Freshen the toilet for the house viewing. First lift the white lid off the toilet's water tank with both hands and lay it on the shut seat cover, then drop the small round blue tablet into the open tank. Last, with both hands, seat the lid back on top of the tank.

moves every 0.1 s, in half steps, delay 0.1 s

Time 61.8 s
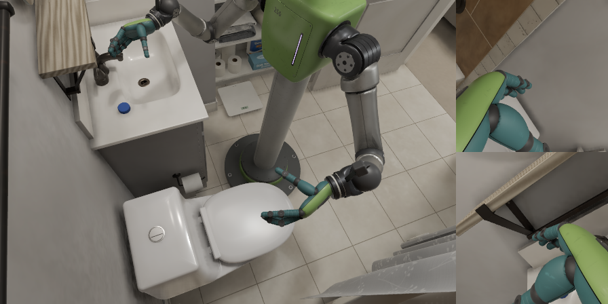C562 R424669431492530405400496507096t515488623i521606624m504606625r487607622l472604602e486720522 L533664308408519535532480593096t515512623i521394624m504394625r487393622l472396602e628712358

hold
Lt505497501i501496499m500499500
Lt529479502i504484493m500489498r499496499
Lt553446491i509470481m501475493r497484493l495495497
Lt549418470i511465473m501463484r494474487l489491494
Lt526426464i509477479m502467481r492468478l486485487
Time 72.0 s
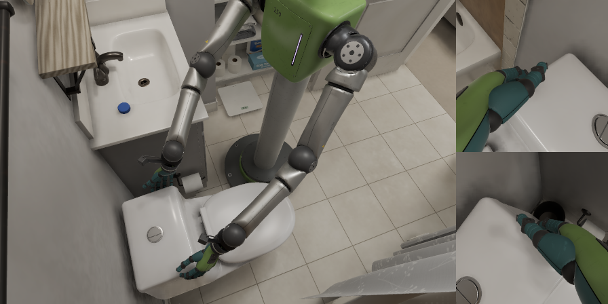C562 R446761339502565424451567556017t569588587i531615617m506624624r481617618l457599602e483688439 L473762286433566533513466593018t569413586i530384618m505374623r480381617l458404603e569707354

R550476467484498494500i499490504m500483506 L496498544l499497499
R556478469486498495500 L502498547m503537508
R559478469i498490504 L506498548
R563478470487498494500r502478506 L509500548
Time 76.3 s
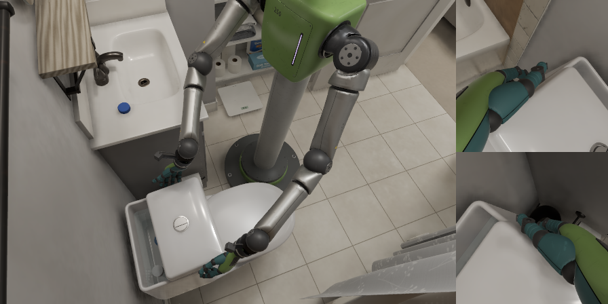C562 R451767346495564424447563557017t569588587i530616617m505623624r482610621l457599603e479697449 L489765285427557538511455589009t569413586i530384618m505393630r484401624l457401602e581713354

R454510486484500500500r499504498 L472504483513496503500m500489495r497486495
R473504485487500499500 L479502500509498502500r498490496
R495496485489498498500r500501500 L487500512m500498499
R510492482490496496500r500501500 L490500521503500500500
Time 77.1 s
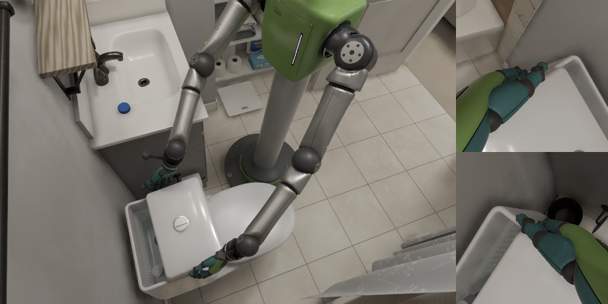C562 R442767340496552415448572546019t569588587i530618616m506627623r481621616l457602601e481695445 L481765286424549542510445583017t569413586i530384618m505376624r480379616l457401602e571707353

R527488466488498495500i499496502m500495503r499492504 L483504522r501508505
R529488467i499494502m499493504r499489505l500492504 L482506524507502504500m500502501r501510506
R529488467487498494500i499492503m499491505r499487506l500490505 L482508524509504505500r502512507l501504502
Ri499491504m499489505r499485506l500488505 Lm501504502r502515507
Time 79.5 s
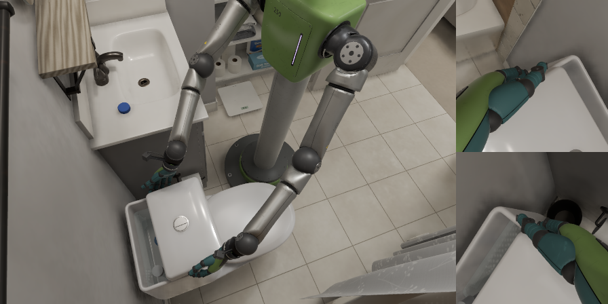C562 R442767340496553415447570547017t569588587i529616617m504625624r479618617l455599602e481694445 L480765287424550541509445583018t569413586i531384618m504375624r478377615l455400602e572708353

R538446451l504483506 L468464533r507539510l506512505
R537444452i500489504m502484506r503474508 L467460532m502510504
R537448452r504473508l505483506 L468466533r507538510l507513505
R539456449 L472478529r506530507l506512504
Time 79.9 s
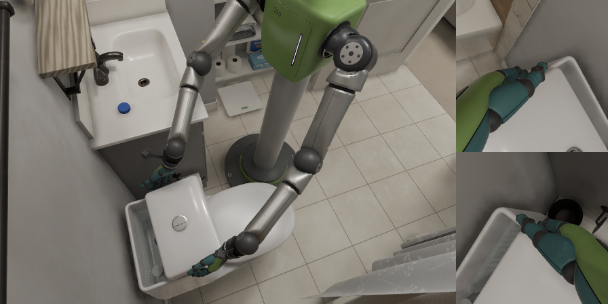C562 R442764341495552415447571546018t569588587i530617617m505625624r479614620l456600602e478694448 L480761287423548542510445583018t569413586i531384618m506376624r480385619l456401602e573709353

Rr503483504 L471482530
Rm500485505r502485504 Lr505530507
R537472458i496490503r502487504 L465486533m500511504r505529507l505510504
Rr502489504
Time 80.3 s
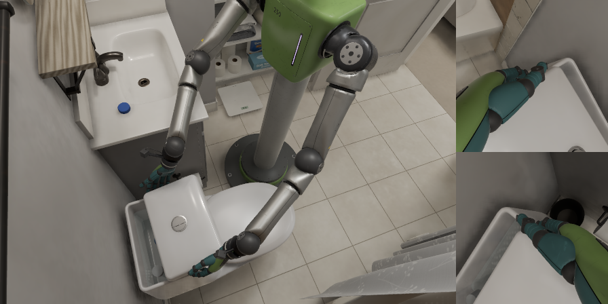C562 R442762340496551414447572545016t569588587i532615617m506623625r481608621l457597603e477694448 L480760287423548542510445583018t569413586i531384618m507375624r481385619l457402602e574709353

Rr502491503 Lm499511504r506528508
R538470456i495491504m499486504r501492503l502486504 L468484533
R538464456r501493503 L468478533r505527508l505509505
R540456455i495491504m499487505r501494502l502487504 L470470532
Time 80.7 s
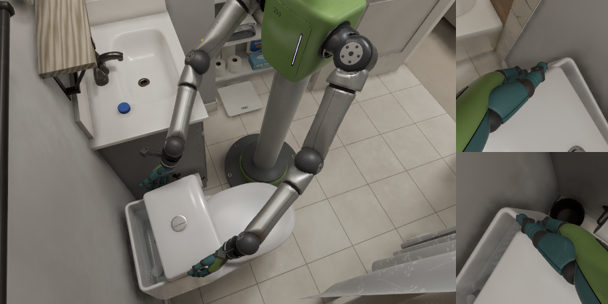C562 R442761340496551414447572545016t569588587i532615617m506623624r482610621l457597603e477694448 L480760287423548542510444583018t569413586i531384618m507375623r481384619l457402602e574709353

R541446453487498491500i495491504r501494502 L476460530509502508500m499512504
R546440450485494490500r501495502 L485454529511500509500
R553438445485492490500i495490504r501495502 L498450530511496509500m499512505r506528507l505512505
R560440444484490488500i494489505r501496502 L509450529511494509500
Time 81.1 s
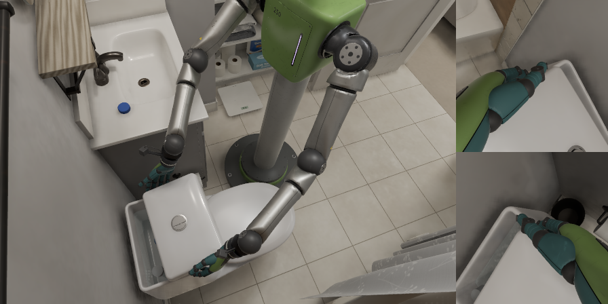C562 R443756339498550414446572543018t569588587i531617617m506625624r481612620l457599602e475693450 L482755286423548541509444582018t569413586i531384618m506375623r481384619l457400602e577710353

R571442440484488488500m499484506 L526454531511492509500
R580446442482486487500r501496502 L540458533509488511500m498513505
R590450446482484487500r501496501 L553464533509488511500l505512504
R596458451484484488500m500483506r501496501l503485505 L559468536509488511500
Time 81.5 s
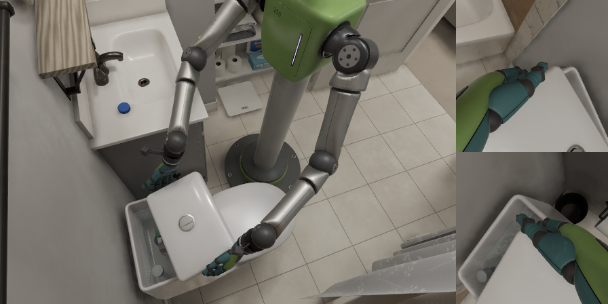C562 R451749335507548412444575536018t569588587i531617617m505625623r481614620l457599602e474692451 L496747286418548533500444583018t569413586i531384618m506375624r481384619l457401602e595717357

R599464457484484488500i494488504r501497501 L562474538509488511500r505527506
R602468462484484488500 L565480541508490512500m498513505r505526506
R603474468485486490500m500482506r500499501 L565484541508490512500
R603478473486486488500l503485505 L567488542508490512500r505524506l504508503
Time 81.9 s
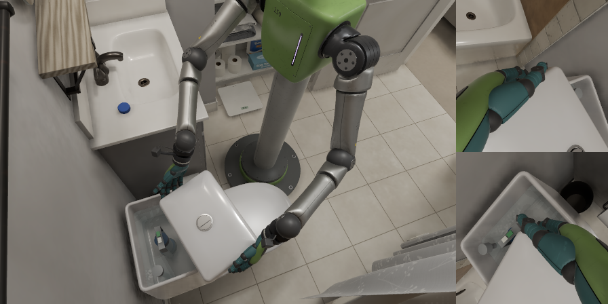C562 R464747332518544412441576526018t569588587i530616617m505625624r481614619l457599602e475695452 L516745289415547524492444582018t569413586i531384618m506376624r481386619l458404603e613721365

R602480478488488489500r500499501 L565494544508492512500m498513505
R601486482488488489500i496489504r501499500 L564498545506492511500r505523506l504507503
R601490488488488489500r501500500 L564500545504492511500r505522506
R600494495489488491500i496490504l503485505 L563502547504494511500l503506503
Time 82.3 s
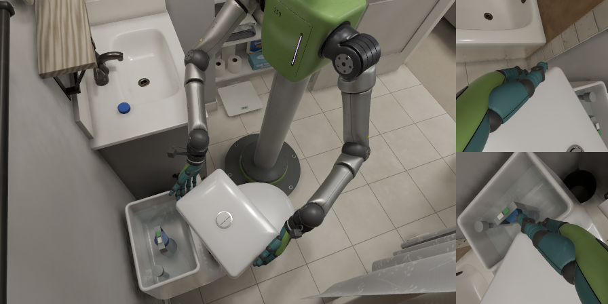C562 R479748333526542413440577519016t569588587i529615617m505624624r481614620l457598602e477700455 L535747295412545516485443581018t569413586i531384618m506376624r481386619l458404603e629723377

R598498498491490492500r500501500 L561508548505494510500r505521506l503506503
R597504502491490492500 L561512548505494510500l503505503
R597510508491490492500i497492503r500501499l504486505 L559516551502494510500r505520506
R593514512492490491500m501484505 L556520552501496508500l504505502
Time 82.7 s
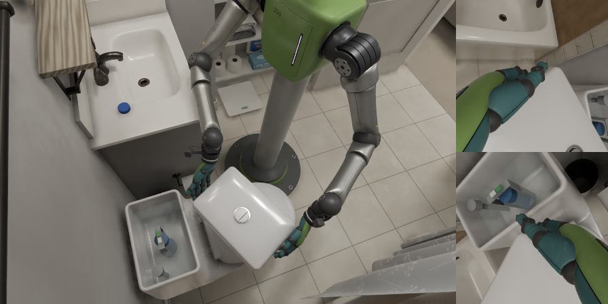C562 R492752337531540414438577514015t569588587i529614618m505623624r481615619l456598603e479705458 L551751301410543510481442579017t569413586i531384618m506377624r481386619l457403603e639723388

R589518514494492492500i497493503m501485505r500501499l504487505 L549526553501496508500r506519506l504505502
R586522517492494493500 L546530554501496508500
R584528523492494493500i497494503m501486505 L541536557502498507500m498512504r506518506l504504502
R581534526494494492500i498495502l504488504 L535540557502498507500m497511504l504504502
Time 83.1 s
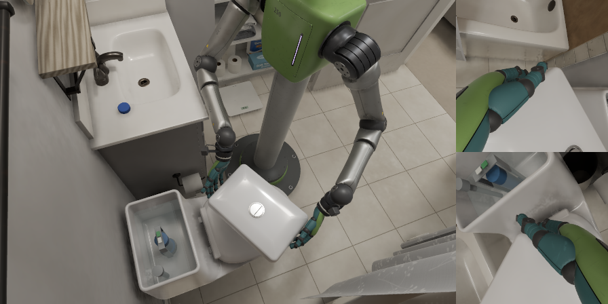C562 R507761344536539415437577509015t569588587i529614618m505622624r481616618l457598603e486714465 L568761312409542504478443579017t569413586i531384618m506377624r481386619l457403603e649720407

R578540526m501487505 L528546559r505518506
R575542526495496493500i498495502l504488504 L522552559500500506500
R571546528 L514556560r505518505l503504502
R567550527494498492500i497495502l504488504 L505560561
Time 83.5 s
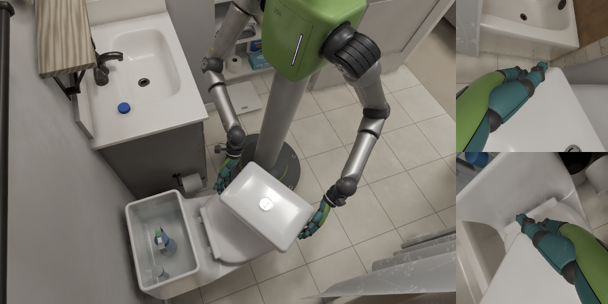C562 R518774353538539416436576507016t569588587i530615618m506624624r481616618l457598603e493722472 L578774323409542502476443579018t569413586i531384618m505376624r481384619l457401603e652718418

R565554525i497495502 L497566561
R562554523492500491500 L490570560r506518506
R558558522 L481572558505506507500l504506503
R554556518 L473570556505508507500m498514506
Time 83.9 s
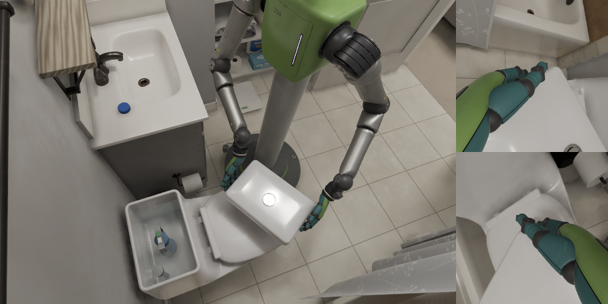C562 R524791363537539416435576506018t569588587i530617617m506626623r481616618l458600602e501728480 L583790333409542502475444579019t569413586i531384618m505374623r480383618l457399601e652717422

R549552511494502489500l503485506 L465568549503508508500m498515506r506520507l504508504
R547548504i497492503m500482507l502485506 L462564544m498516507
R546542495492502488500i497491504m500481507r499500501 L460558537505508510500i499501500m498517507r506521507l505509504
R543532487m500480507l502483506 L457550531m498518507r506522507
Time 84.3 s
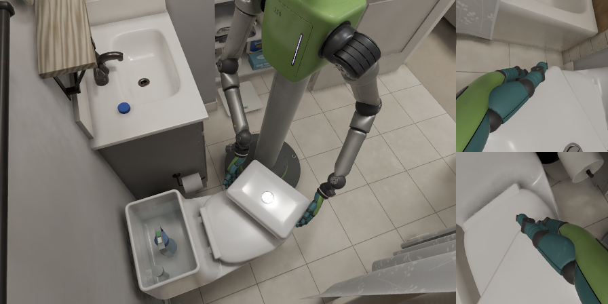C562 R525807370536540416434575508020t569588587i531618616m506627623r481617618l458602601e510731482 L583806340409542503477445580019t569413586i531384617m505373623r480382618l457398601e643723424

R544522480i496490504l503482506 L456540526l505510504
R544512474i496489505m500479508r500498501l503482506 L456530523505506510500m498519507l505510504
R545502470m500478508l503482506 L459522520m498519507r507522507l505510505
R545494467i496488505r500498501 L457512518m498520507r507523507l504510505
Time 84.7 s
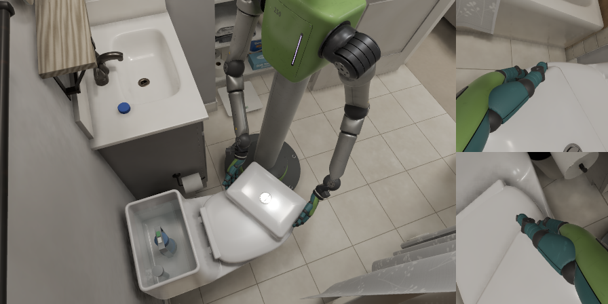C562 R525817373535540415434575508019t569588587i531618616m506626623r480618619l458600602e516732480 L583816342409542503477445581019t569413586i530384617m505373623r480382618l457400601e635727423

R546490469m500479507r500498500l502483506 L456504520m498520507l504511505
R546488469492500485500 L456500520m497520507
R546488471r498502499 Lm497520507l505512505
R545488473i494490504 L459498520m497520507
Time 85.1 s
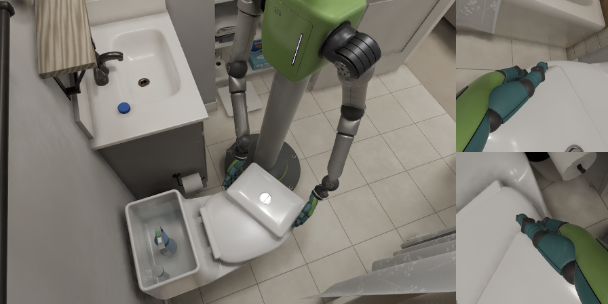C562 R525818373534541415433574509016t569588587i532616617m506622625r482613619l458599603e517732480 L583818342410543503477446581018t569413586i530384617m507375623r481383618l457400602e634727423

R544490474m499483505r497504499 L460498521509508511500m496521507r505522507l505512505
R544490474493500483500i493490504l501484505 L457498521l505512505
Rm499485505r496506498 Ll505512505
Ri493491504m500486505r495507497 Ll505512505
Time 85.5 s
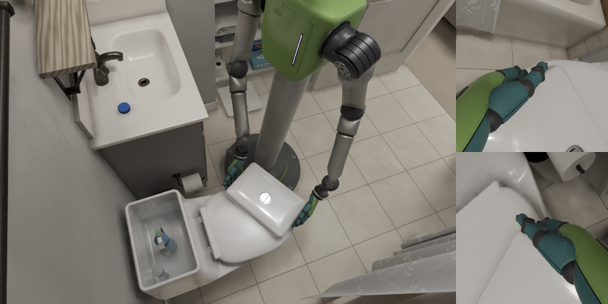C562 R524818373533542415433573510015t569588587i532615617m506620625r483612621l458598603e518732480 L583818343410543503477446581018t569413586i530384617m507375623r482384619l457400602e634728423

Ri493491504m500487505r495508496l501485504 L459496520
Rm500488504r494509496 Lm495521507r505520507l505512504
Ri493491504r494510495 Lr504520507
R543486472490498484500m500488504r493510495l501486504 L460498518508506512500
R543484472491498486500i493490505m500489504r493511495l500486504 L463502518m494521507l505511504
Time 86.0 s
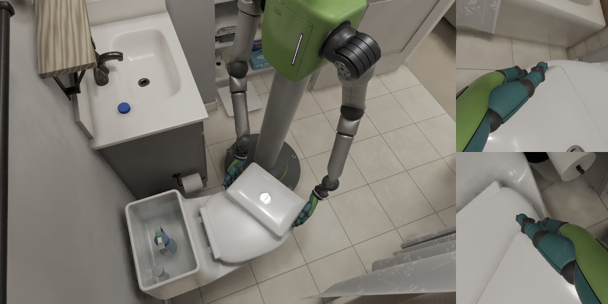C562 R525818373534541415432573509016t569588587i530617617m505622625r482613620l457598602e518732480 L583818343410543502477446581017t569413586i530384617m507376624r482385619l457402602e634728423

R542486473489500488500i493490505r493511494 L466504518507506514500r504519506
R544488474m501489504r493512494 L466504521m494520507r504518505
R542490476493498486500m502489504 L464502519r504517505l505509504
R541490477493498486500i494488505r493512494l502486505 L464502519r504516505l504508503
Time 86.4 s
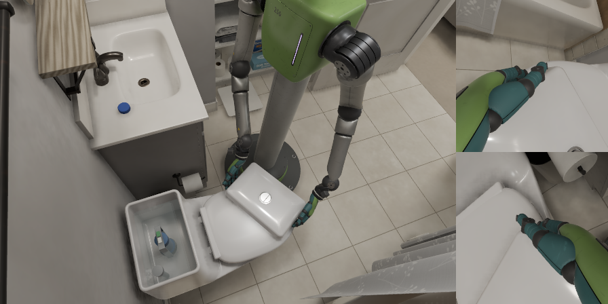C562 R525818373533541415430571508018t569588587i529618617m504623624r481614619l456598602e520733481 L583819343409541501478447582017t569413586i530384617m507378624r482387620l458404603e632728423

R540490476m503489505r493513494 L464502519508508512500m493518507r503514504l504507503
Ri495487505r499504498l502486505 Ll504507503
Rr505493504l502486505 L464502519509506511500m493518506r503513504l503506503
Ri495487505m502490504r505491504l502486505 Lm493518506r503512504l503506503
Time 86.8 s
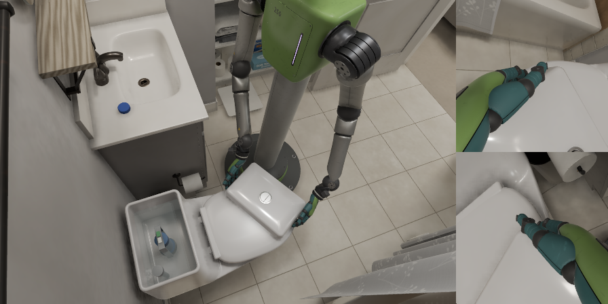C562 R525818374532541415431571508017t569588587i530617617m505622625r478623616l457598602e521733481 L583819343409540501478448582017t569413586i530384617m507377625r482387620l458403603e631729423

Ri495487505r503494503l502486505 Lr502511504l503506503
R538486475493498486500m502491503 Ll503506502
R537488476492498488500i495487504 L467502519506508511500m493517505r502510504l503506502
R535488478491500489500m502492503 L467504519m492517505r502510503
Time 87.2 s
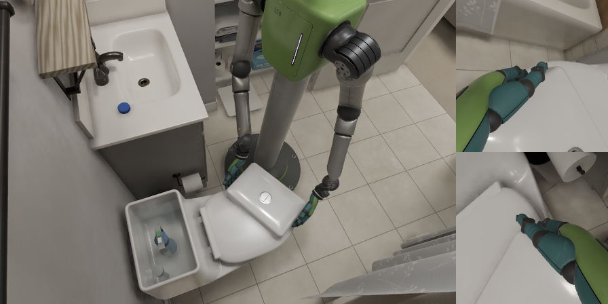C562 R525819374532540414430571507016t569588587i530617617m506622625r480617619l457598603e522733482 L583819343409540501478448583017t569413586i530384617m506377625r482386620l458403603e631729424

R535488478i495487504m502493502 L469504518506506511500r502509503l503505502
hold
Rm501494502l501488504 Lr502508503l503504502
Ri494487505m501495502l501489504 Lr502507503
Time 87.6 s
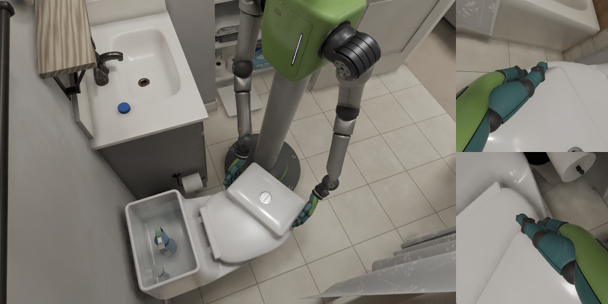C562 R525819374532540414430571507016t569588587i530616617m506621625r480617619l457597603e523733482 L583819343408540501478449583017t569413586i530384617m505376624r481386619l458402603e630729424

Ll502503502
R534488476m501496502l501490503 Lm493517506r502507503
R528490480494498489500m501496502 L474504514508506509500r502507503
R523490483494498492500i494487506m501496502 L479504511r502506502
R515492489495498493500m501497502l501491503 L486502507505504507500
R508494494497498495500m501498501l502492503 L493502502505502504500r502505502
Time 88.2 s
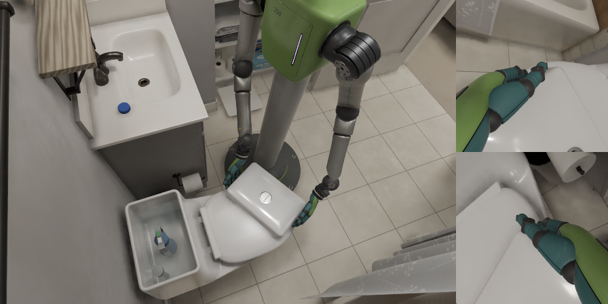C562 R525819375532540414430571507016t569588587i530616617m506621625r480617619l457596604e523733482 L584819343408540501479449583017t569413586i530384617m505377625r481386620l458402603e630729424

R501498498498498496500l502494502 L498500499505502504500m494515505r502503501
R497498503500498497500m501499500 L504500495503502503500l501502501
R492498509i496491503m500501499l503498501 L509502492m496511503r502500500l501500500
R487496512i498495501m499503498l502500500e487502518 L515500489m497507502r501499500l500499499
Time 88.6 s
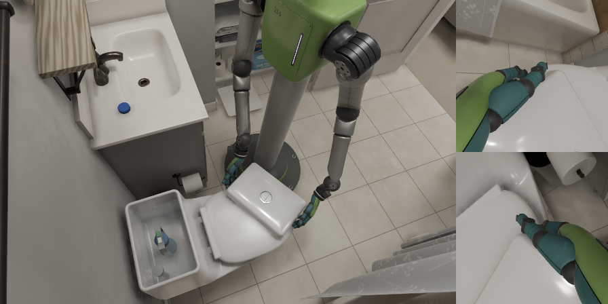C562 R523819376533539414430571505011t569588587i526607621m507620626r480617619l458591605e522734485 L585819341408539500478449583013t569413586i530384617m501386628r483389621l459405604e630729422

R488476508502496501500i499499500m499504498l502502500e483502525 L515490492m497503500r499496499l499498499
R490452502505492507500i503507497l501503499e477502533 L518476497503502500500m499498499r498496498l498497498
R488430495505488510500i504510496l499505498e464498535 L523466507506504500500m505489496r498496498
R485410490505484512500i504509496l498505498 L528462517507506501500m507488496
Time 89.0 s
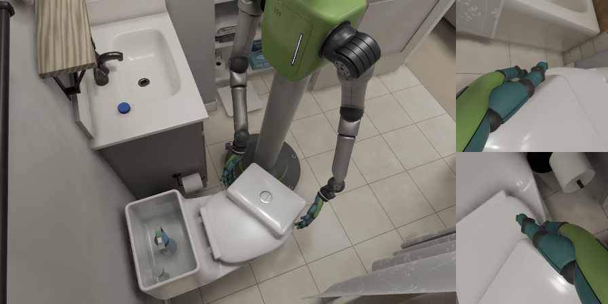C562 R521811377535542416427569504013t569588587i527609620m506624624r480617619l460594605e519734489 L589815341408539502479448583012t569413586i530384617m499388628r481385619l458402603e633728422

R479402487505480515500l498504498 L528464522507506501500m506491497
R475396486507478517500l498502499e420480510 L527468524507504501500
R471398488507476517500e415474500 L520476520506504500500
R468398488507476517500e420470494 L512484513503504500500
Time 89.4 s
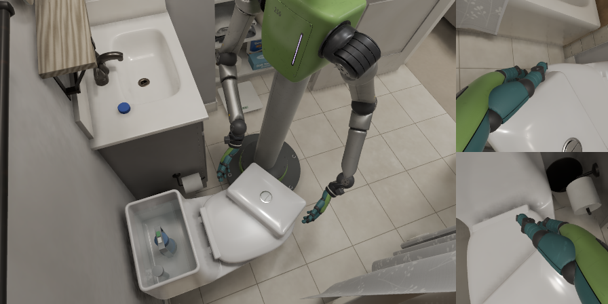C562 R516787375542552426419558494017t569588587i530616617m506624624r481617619l457599602e501730494 L595808346409539508483443580017t569413586i530384617m505377624r481383618l457401602e645721427

R465398488507476519500e421464490 L508490507502502501500
R462398488507474519500e421458484
R460398489507474519500e422454480
R455400490507474519500e425448479
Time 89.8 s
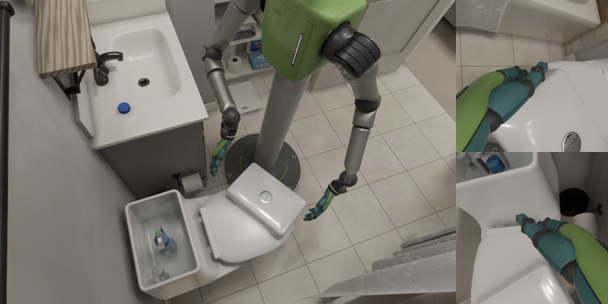C562 R509766374547562437414547482017t569588587i530616617m506624624r481617619l457599602e484722491 L596806347408539509484442580017t569413586i530384617m506377624r481383618l457401602e647720427

R454400492508472521500e426442478
R453402493508472521500e429438478
R450408496508472521500e434436482
R449408498508472521500e438432486
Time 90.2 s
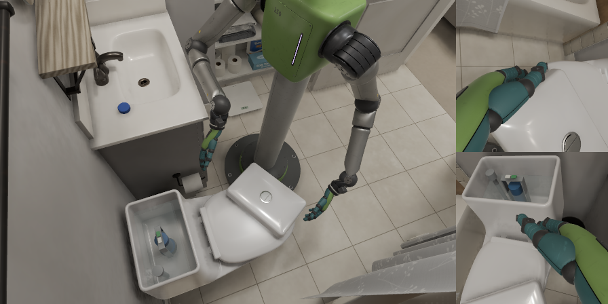C562 R498745373548573451412534466017t569588587i530616617m506624624r481617619l457599602e469708486 L596806347408539509484442580017t569413586i530384617m506377624r481383618l457401602e647720427

R448414502508472521500e444432488
R448418502508472521500e448432492
R445422505508474521500e453432496
R444424507507474522500e457432500
